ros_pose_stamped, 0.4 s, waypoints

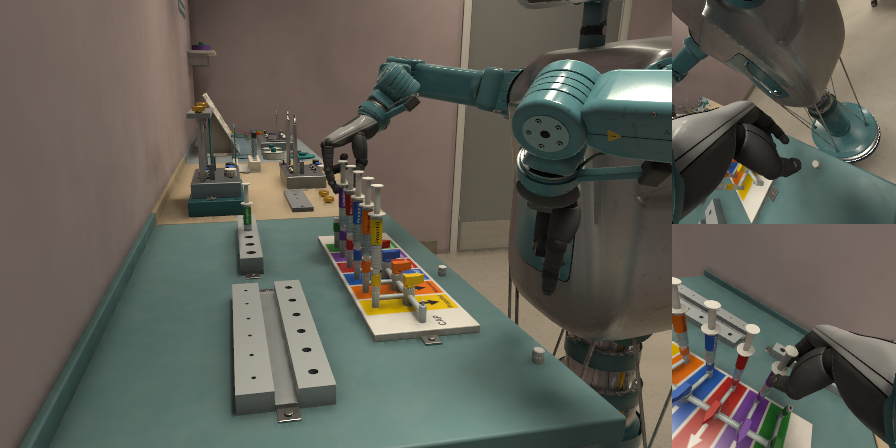R 464 -117 144, 4 28 -96, 99 10 7, 1, tips 17 36 123, 16 59 125, 7 45 63. L 266 273 113, 0 0 -100, 41 91 0, 16, tips 15 -25 125, 16 -69 125, 6 -43 74. Base. Camera 573 833 335, -10 -96 -26, -99 10 0
right_pose: {position: {x: 0.4641, y: -0.1168, z: 0.1443}, orientation: {x: -0.660, y: -0.737, z: -0.121, w: 0.079}}
right_gripper: {position: 0.0009}
right_thumb: {thumb_x: 0.0174, thumb_y: 0.0358, thumb_z: 0.1231}
right_index: {index_x: 0.0158, index_y: 0.0588, index_z: 0.1246}
right_middle: {middle_x: 0.0068, middle_y: 0.0447, middle_z: 0.0627}
left_pose: {position: {x: 0.2663, y: 0.2728, z: 0.1126}, orientation: {x: 0.212, y: 0.977, z: 0.001, w: 0.002}}
left_gripper: {position: 0.0156}
left_thumb: {thumb_x: 0.0148, thumb_y: -0.0253, thumb_z: 0.1247}
left_index: {index_x: 0.0155, index_y: -0.0687, index_z: 0.1251}
left_middle: {middle_x: 0.0060, middle_y: -0.0430, middle_z: 0.0742}
base: {forward: 0.0000, left: 0.0000, turn_left: 0.000}

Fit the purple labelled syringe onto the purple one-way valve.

right_pose: {position: {x: 0.4621, y: -0.1174, z: 0.1291}, orientation: {x: -0.665, y: -0.734, z: -0.115, w: 0.083}}
right_gripper: {position: 0.0000}
right_thumb: {thumb_x: 0.0202, thumb_y: 0.0686, thumb_z: 0.1071}
right_index: {index_x: 0.0228, index_y: 0.0257, index_z: 0.1066}
right_middle: {middle_x: 0.0067, middle_y: 0.0447, middle_z: 0.0627}
left_pose: {position: {x: 0.2674, y: 0.2727, z: 0.1126}, orientation: {x: 0.212, y: 0.977, z: 0.001, w: 0.001}}
left_gripper: {position: 0.0159}
left_thumb: {thumb_x: 0.0150, thumb_y: -0.0254, thumb_z: 0.1247}
left_index: {index_x: 0.0157, index_y: -0.0679, index_z: 0.1244}
left_middle: {middle_x: 0.0060, middle_y: -0.0432, middle_z: 0.0745}
base: {forward: 0.0000, left: -0.0002, turn_left: 0.000}
